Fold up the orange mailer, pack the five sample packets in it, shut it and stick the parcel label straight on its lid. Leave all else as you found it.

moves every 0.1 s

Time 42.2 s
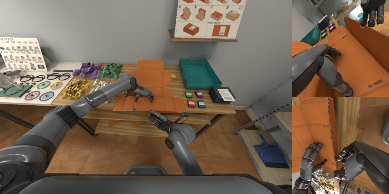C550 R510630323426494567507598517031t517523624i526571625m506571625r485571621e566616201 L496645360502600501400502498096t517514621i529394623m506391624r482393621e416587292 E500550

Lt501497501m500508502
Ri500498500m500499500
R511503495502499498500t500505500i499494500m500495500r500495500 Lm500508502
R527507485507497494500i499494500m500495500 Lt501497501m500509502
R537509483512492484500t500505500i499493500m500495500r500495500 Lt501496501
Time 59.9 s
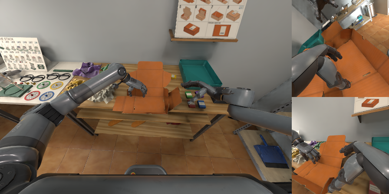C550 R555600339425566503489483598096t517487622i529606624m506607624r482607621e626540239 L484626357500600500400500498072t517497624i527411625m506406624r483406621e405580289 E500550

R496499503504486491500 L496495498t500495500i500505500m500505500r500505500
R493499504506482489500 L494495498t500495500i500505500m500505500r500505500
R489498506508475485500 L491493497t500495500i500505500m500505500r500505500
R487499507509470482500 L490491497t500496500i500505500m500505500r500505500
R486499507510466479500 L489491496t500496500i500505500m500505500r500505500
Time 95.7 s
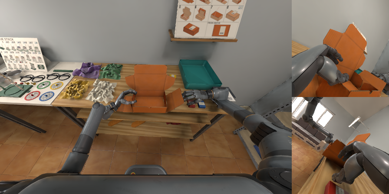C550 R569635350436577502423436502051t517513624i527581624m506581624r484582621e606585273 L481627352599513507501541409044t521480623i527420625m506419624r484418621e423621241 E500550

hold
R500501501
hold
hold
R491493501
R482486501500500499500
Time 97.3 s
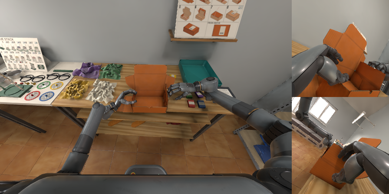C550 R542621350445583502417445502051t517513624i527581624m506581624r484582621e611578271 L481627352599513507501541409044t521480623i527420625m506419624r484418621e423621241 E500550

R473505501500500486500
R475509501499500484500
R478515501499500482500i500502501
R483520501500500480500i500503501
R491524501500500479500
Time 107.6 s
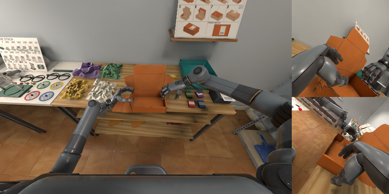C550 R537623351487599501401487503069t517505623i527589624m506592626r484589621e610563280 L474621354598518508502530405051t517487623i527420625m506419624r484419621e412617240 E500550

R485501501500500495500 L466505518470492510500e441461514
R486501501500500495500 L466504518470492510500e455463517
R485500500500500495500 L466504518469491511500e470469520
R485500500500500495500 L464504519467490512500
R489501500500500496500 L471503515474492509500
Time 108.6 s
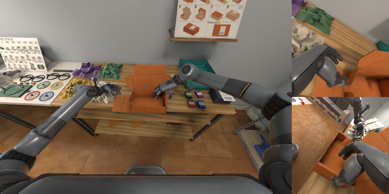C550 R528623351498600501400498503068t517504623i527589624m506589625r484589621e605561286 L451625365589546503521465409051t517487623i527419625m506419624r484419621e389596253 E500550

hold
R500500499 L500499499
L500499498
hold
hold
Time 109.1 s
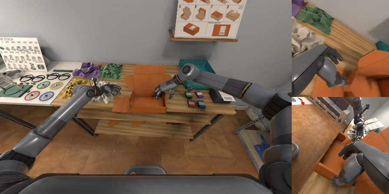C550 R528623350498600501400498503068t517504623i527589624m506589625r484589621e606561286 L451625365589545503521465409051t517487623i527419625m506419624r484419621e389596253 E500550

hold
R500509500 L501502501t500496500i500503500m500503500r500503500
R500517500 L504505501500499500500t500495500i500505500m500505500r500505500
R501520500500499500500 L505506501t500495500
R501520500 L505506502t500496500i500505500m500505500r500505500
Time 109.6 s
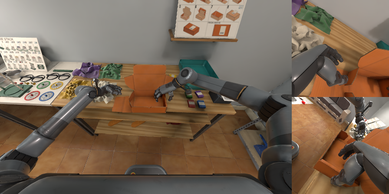C550 R528630350498600500400498502068t517504623i527589624m506589625r484589621e605564286 L453627365589545504522465409042t517483623i526424625m506424624r485424621e390597253 E500550

R500520500 L504506502t500496500i500505500m500505500r500505500
R500520501 L504505502500499500500i500505500m500505500r500505500
R501520501500499500500 L505505501t500497500i500505500m500505500r500505500
R501518500 L505506501t500497500i500505500m500505500r500505500
R500514500 L504506501t500496500i500505500m500505500r500505500
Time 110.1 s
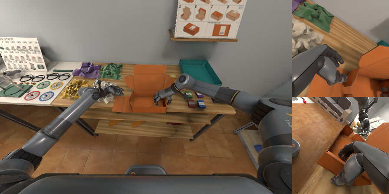C550 R528639351498600500400498501068t517504623i527589624m506589625r484589621e602569286 L455630366589545505522465409031t517478623i526431625m506431624r485431621e392599254 E500550

R500510499 L504506500t500496500i499505500m500505500r500505500
R500508500 L504506500t500496500i499505500m500505500r500505500
R500508500 L504506500t500496500i499505500m500505500r500505500
R500508500 L504505500t500496500i499506500m500505500r500505500
R500508500 L504505500t500496500i499506500m500505500r500505500
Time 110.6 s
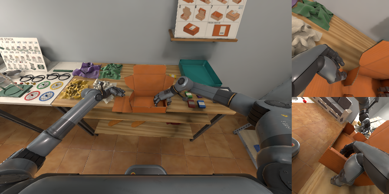C550 R528644351498600501400498501068t517504623i527589624m506588624r484589621e601572287 L458633366589545505522465409016t517472624i525440625m506439624r486439621e393600254 E500550

R501511500 L504506500t500496500i499506500m500505500r500505500
R502513500 L504506501t500495500i499506500m500505500r500505500
R502513500 L502505501t500495500i499506500m500505500r500505500
Rm500502501 L501503502t500495500m500505500r500505500
Lt500495500i500503499m500504500
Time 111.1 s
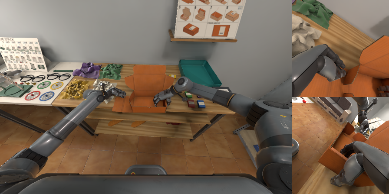C550 R528644352497600501400497501067t517504623i527588624m506587624r484589621e601572287 L459635367589545505522465409001t517465624i524448625m506447625r487447621e394601255 E500550

Rt500501500 Lt500495500
Ri500501501m500503502 Lt500495500r500501500
Lt500495500
Rt500501501m500504502 L500501503t500496499i500502500m500501500
Rt500501501 L500502504t501487495i499508497m500504498
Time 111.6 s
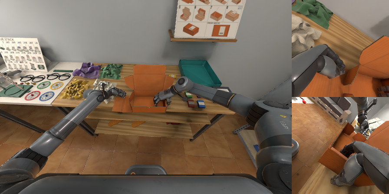C550 R528644352496600501400496501067t517504623i527588625m506588624r484589621e601573287 L459635367589545505522465409000t517460624i524448625m506449625r487448621e394601255 E500550

Lt503476489i499515493m500507496
Rt500501500 Lt502482493i499511495m500505497
L500501502t502492497i500506497m500502499
Rm500505502 Lt501500500i500501500m500499501
L498501490500497500500
Ri500501499 L494499467499492501500t500500499
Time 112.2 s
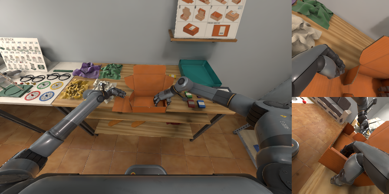C550 R528644352496600501400496501067t517505624i527588625m506588624r484589621e601572287 L459635367589545505523466409000t516459623i524448625m506450624r487448621e394602253 E500550

L492497450499490501500t500499499
Rm500506502 L493496446500489500500i500502499m500501499
L502500459500492499500
L517505483
Ri500499501m500507502 L528508503500502499500
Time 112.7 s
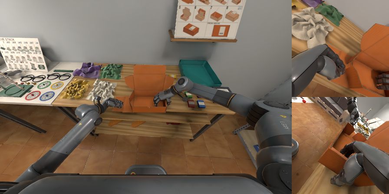C550 R528644352496600502400496501068t517504624i527589624m506588624r484589621e601573288 L459633344587546520538466414000t516460623i524448625m506450624r487448621e395606228 E500550

L530507512499505500500i500502499
Ri500499500 L529504514500509502500
Rm500508502 L529501515502514505500
L530499512506521511500
L530498506510528517500t501497500
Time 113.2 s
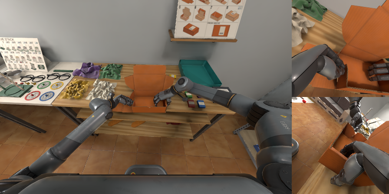C550 R528644352496600501400496501067t517505624i527588625m506588624r484589621e601572287 L476635348585553502520472406000t516460623i524449624m506450624r487448621e397607244 E500550

L529498498513532521500i500503499
L526497491514534521500t502492498i500506498m500502499
L519498490511527516500t503481492i499512495m500505497
L508500496505513508500t505470485i498519491m500509496
L498491505499497498500t505471485m500509496
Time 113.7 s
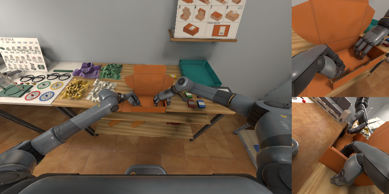C550 R528644352496600502400496501067t517505624i527588625m506589624r484589621e601572287 L486634343559578480477492403000t516456622i524449624m506450624r487448621e392597261 E500550

Rm500508501 L490475516493484490500
L479469521489478486500m500509495
L467477521487476483500t505477488i499517492m500508496
Rt499501499m500507502 L459488520487476481500t503484492i499512495m500505497
L457495521488478482500t502492496i499507497m500502499
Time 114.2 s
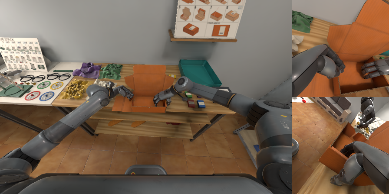C550 R528644352497600501400497501067t517505624i527588624m506589624r484589621e601572287 L473621353583556495511475404000t516455622i524449625m506450624r487448621e390598253 E500550

L461505525491484487500t501500499i500503499m500500499
R501513499 L468517532496491494500t500503500i500501500m500499501
L482528531i500501500
Rt500501501 L500537520500499500500i500501500m500499501
L515532508
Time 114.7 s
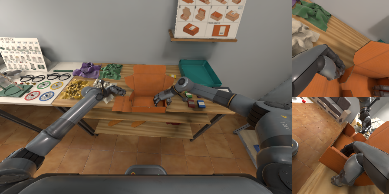C550 R528644352496600502400496501067t517505623i527588624m506589624r484589621e601573287 L461631366589545504522465409000t515460622i524449625m506448625r487448621e394600256 E500550

L525517497
L530505492500501501500m500501499
L531502491
Rt500500501 L531502494502501507500
L530501499508501518500t501498500i500501499
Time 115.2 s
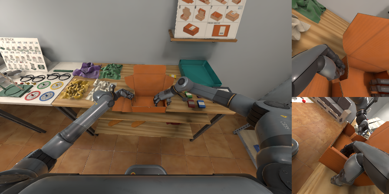C550 R528644352497600502400497501067t517505624i527588624m506589624r484589621e601572287 L476635363587549504522468408000t515460622i524449625m506449625r487448621e401607256 E500550

L530498505511502529500
Rm500507502 L529497510511503538500m500501500
Rt500500499 L521496510508503533500i500501500
L510498506504501516500
L502501503501501504500m500501499
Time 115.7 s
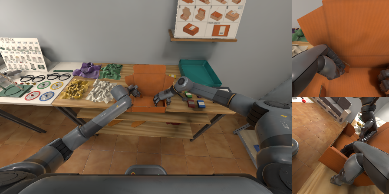C550 R528644352497600502400497501067t517505624i527588624m506589624r484589621e601572287 L486634365553584513528497404000t516460622i524448625m506449625r487448621e410608266 E500550

hold
L500502503
Rt499500500
Lm500501500
hold
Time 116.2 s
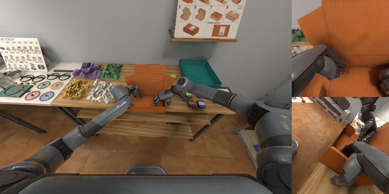C550 R528644352496600502400496502067t517505623i527588624m506589624r484589621e601573287 L486634365553584513527497404000t516460623i524449625m506449625r487448621e410608266 E500550

L495492498498499491500t501500500i500499500m500498500r500497500
L486474490494498475500t501511501i501487501m500489501r499491501e479498478
L472468482493495469500t501524502i502476501m500479501r498475501e471496466
Rt499499500 L460477478493492475500t501526501i502475501m500477500r498474500
L454486478493490481500i502483499m500485499
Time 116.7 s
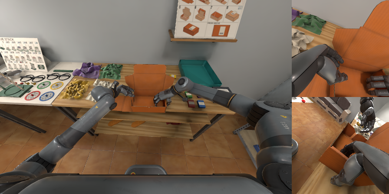C550 R528644352496600502400496502067t517505623i527588624m506589624r484589621e601573287 L476622358579560511530478407033t517479624i526428626m506431626r485427622e400607253 E500550

L452489478493489483500i501491499m500488499
L458500472496487485500
L471517462501482488500
L480528456503479490500m500499500
L483531454504478491500
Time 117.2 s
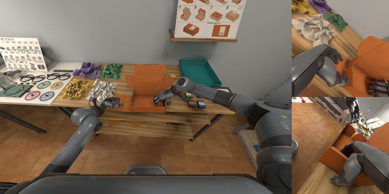C550 R528644352496600502400496502068t517504623i527588624m506589625r484589621e601573287 L455625338585536539551465421052t517488624i527419625m506419625r484419621e402610217 E500550

L484532453504477491500
L484531452504477491500
Rt499500500 L487524463503483493500
Rt499500501 L494513484501492497500
Rm500506502 L499505499500498499500
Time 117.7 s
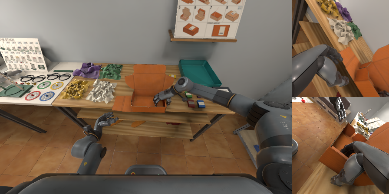C550 R528644352496600502400496502067t517505624i527588624m506589625r484589621e601573287 L448635321573524564567462436052t517488624i527419625m506419625r484419621e431607186 E500550

hold
hold
hold
hold
L501502502
Rt499499499
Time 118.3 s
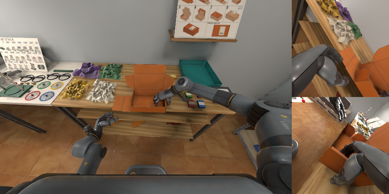C550 R528644352497600502400497502067t517505624i527588624m506589625r484589621e601572287 L449635321574524563567462436052t517488624i527419625m506419625r484419621e431607186 E500550

hold
hold
hold
L499516507
L498531513
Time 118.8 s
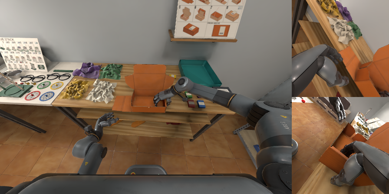C550 R528644352496600502400496502068t517505623i527588624m506589625r484589621e601573287 L449636321574524563567462436052t517488624i527419625m506419625r484419621e431608187 E500550

L498537516
L498534516499501500500
L498521518
L499508520
L500502521
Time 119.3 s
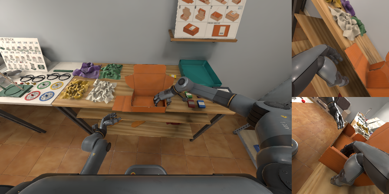C550 R528644352496600502400496502068t517505623i527588624m506589625r484589621e601573287 L448651329575524562566462435052t517488624i527419625m506419625r484419621e430614197 E500550

L500499520
L500490513500501500500
L500479507501502500500
Rm500506501 L501474505501503500500
L502474506501504500500e481497504
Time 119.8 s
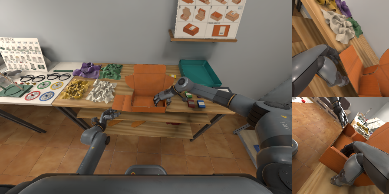C550 R528644352496600502400496502068t517505623i527588624m506589625r484589621e601573287 L449643336576523560564462433052t517488624i527419625m506419625r484419621e426615201 E500550

L504475508501504500500e481497506
L507476509502505501500
L509476509509513510500i500500499
L511477509516521520500
Rm500505502 L511479509521525525500
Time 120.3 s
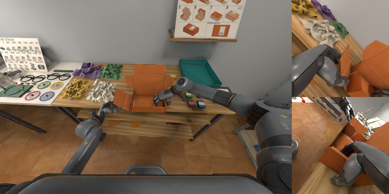C550 R528644352497600502400497502068t517505623i527588624m506589624r484589621e601572287 L453630339583529547553482417052t517488624i527420624m506419625r484419621e409611208 E500550

L512481510523527525500
L513484510525528525500
Ri500501500 L514487511525529524500
Rt499500501 L517488512525529523500i500499501
Ri500501501 L520489513525530522500
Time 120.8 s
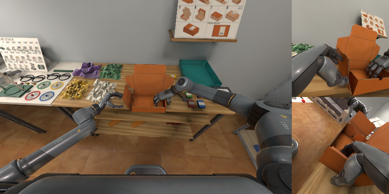C550 R528644352496600502400496502068t517504623i527589625m506589624r484589621e601573287 L461622342582553521499540408052t517488624i527419624m506419625r484419621e380588234 E500550

L522491514525531521500e488459565
L522492516524532520500e499466562
Rt499500500i500499500m500506502 L521495516521533519500
Ri500499499 L520498517519534518500
L520502517518534520500
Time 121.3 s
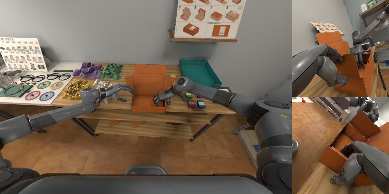C550 R528644352497600502400497502068t517505624i527589625m506589625r484589621e601572287 L471620347568573505439560448052t517488624i527419625m506419625r484419621e380570267 E500550

Rt499500499 L522506516516533523500
L523512515512528525500
L522518512509522527500
L517525508505512527500
L510530504501503524500
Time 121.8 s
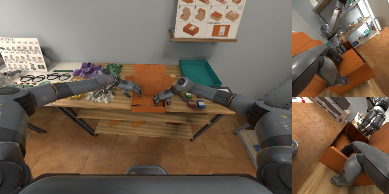C550 R528644352496600502400496502068t517505623i527588624m506589624r484589621e601573287 L479626353529596499404529502053t517488624i527418625m506419625r484419621e396559292 E500550

L503531502500500520500
L498530502500500516500i500501500
Rm500505502 L497520502500500510500
L499509502
L499503502
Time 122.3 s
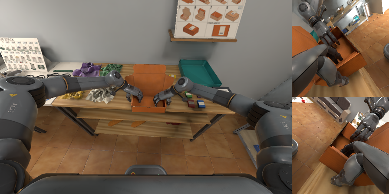C550 R528644352496600502400496502068t517505623i527588624m506590624r484589621e601573287 L478639354500600500400500503053t517488624i527419625m506419625r484419621e403556298 E500550

hold
Rm500504502 Lt500498500r500502500
L499503502t500495500i500500499r500505500
L498504502
L498505502t500495500r500505500
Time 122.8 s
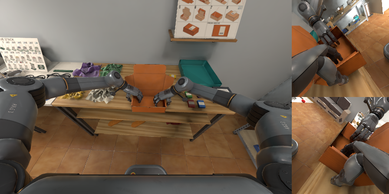C550 R528644352496600502400496502068t517504623i527588624m506589625r484589621e601573287 L478640354500600500400500504049t517484624i527418624m506419625r485422621e403556297 E500550

Rt500501501 L498505502t500496500r500500499
L497505502t500496500i500500501r500499500
L497505502t500496500r500499500
L498505502t500496500
L498504502t500496500
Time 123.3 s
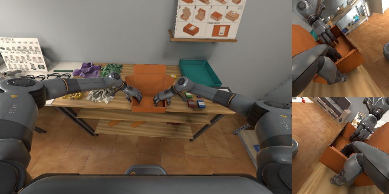C550 R528644352496600502400496502068t517505624i527588624m506589625r484589621e601572287 L477641354500600500400500504043t517478624i527418625m506419625r485421621e403557297 E500550

L498504502t500496500
L498505502t500496500
L498504502t500496500
Lt500496500
Rt500500499 L499502502
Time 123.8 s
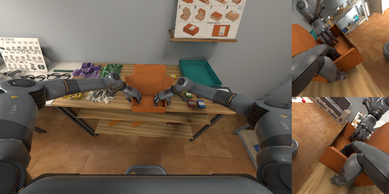C550 R528644352496600502400496502067t517505624i527588624m506589625r484589621e601572287 L476642354500600500400500504037t517472624i527418625m506419625r485421621e402558297 E500550

Lt500497500
L499502502t499497500
L498502502t499497500
Lt500496500
Lt500496500
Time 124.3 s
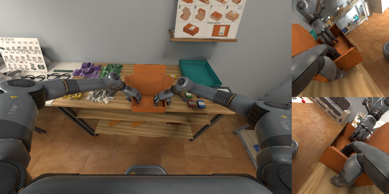C550 R528644352496600502400496501068t517504623i527588624m506589625r484589621e601573287 L475642354500600500400500504032t517467624i527418625m506418625r485421621e402558297 E500550

Rm500504502 L499502502t500496500
Rt500501501 L498502502t500496500
Lt500496500
Lt500496500
Lt500497499i500502500m500501500
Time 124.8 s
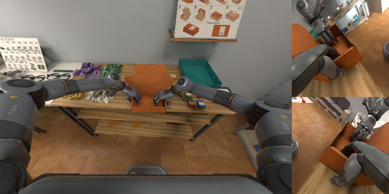C550 R528644352496600502400496501068t517505624i527588624m506589625r484589621e601572287 L475642354500600500400500504028t517463624i527418625m506418625r484420621e402558297 E500550

Lt502485494i499510499m500506499r500503500
Lt504474487i499517497m500509498r500505499
Lt504471485i499518497m500510498r500506499
Lr500506499
Rm500504501 Lt504473486i499516497m500509498
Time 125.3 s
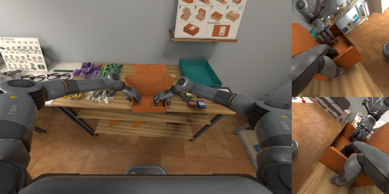C550 R528644352496600502400496501068t517504624i527588624m506588625r484589621e601572287 L475643354500600500400500504019t516458622i526423624m506422624r485423621e402558297 E500550

Lr500505499
Lr500505499
Rt499502499 Lr500505500
Rm500505502
Lt505473487m500506499r500504500
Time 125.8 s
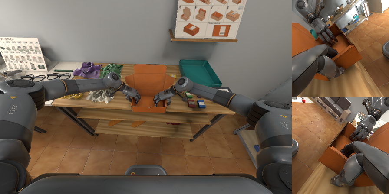C550 R528644352496600502400496501068t517504623i527588624m506589624r484589621e601572287 L474643354500600500400500503013t516457622i526427624m506426623r485427621e402558296 E500550

Lr500505499
Rt500503500
Rt500503501i500500501 Li499511498
Lr500504500
L505498502
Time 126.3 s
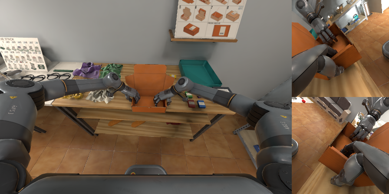C550 R528644352496600502400496501067t517505623i527588625m506589624r484589621e602573287 L474643354500600500400500503008t517454621i526430624m506429623r485429620e402558296 E500550

Ri500501500m500506502 L504497502r500502500
L504497502t505474486i499511497m500505499r500505499
L504497501t505474487
L504498501
L505500502i499510497m500504499r500504499
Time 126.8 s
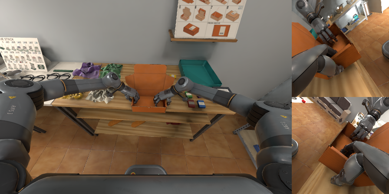C550 R528644352496600502400496501067t517505624i527589625m506589624r484589621e602573287 L473643354500600500400500503004t516452621i525432623m506431623r485431620e402557296 E500550

L505501502
L505501501
L505502501
hold
Ri500500499
L505500502500500500500
Rm500506502
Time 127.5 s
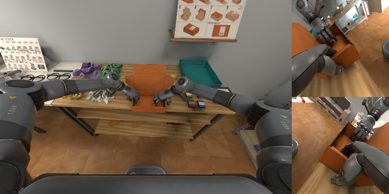C550 R528644352496600502400496501067t517505624i527589624m506589624r484589621e602572287 L473643354500600500400500503004t516452621i525432623m506431623r485431620e402558296 E500550

Rt500501500 L505499501
Ri500500501
Lr500505499
Lr500505499
Rm500507502 Lr500505499
Lt503485493i500506498m500502499r500503499
L506498502t501497499i500501500m500501500r500501500
Lt500501500i500499500m500499500r500499500
Ri500500499 L506498501t500501499i500498500m500498500r500498500
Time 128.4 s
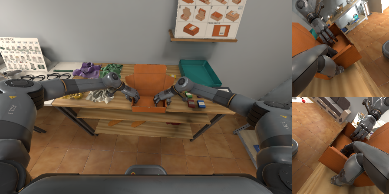C550 R528644352496600502400496501067t517505624i527589625m506589625r484589621e602572287 L474642354499600500400499503008t516455623i525432624m506431623r485431621e402557296 E500550

Ri500499499 L506499501t500500499i500497500m500497500r500497500
L504499502t500499499i500497500m500497500r500496500
L504498502t501508500i501492501m500492501r499492500
Rt501500500i500501501 L504498502t501523499i501487501m500488501r499489500
L503494502t501527499i501490501r499492500
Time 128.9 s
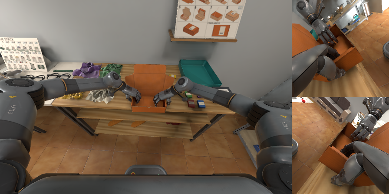C550 R528644352496600502400496501067t517505624i527588624m506589625r484589621e601572287 L475641354500600500400500503029t516467623i526422624m506422624r485422621e402557297 E500550

L501483502t501518499i500496500m500496500r500498500
L500473501t500505500i500501500m500501500r500502500
L500469501t500498501i500503500m500503500r500504500
L499471502499500499500i500504500m500504500r500504500
L495476502499500497500i500504500m500505500r500503500
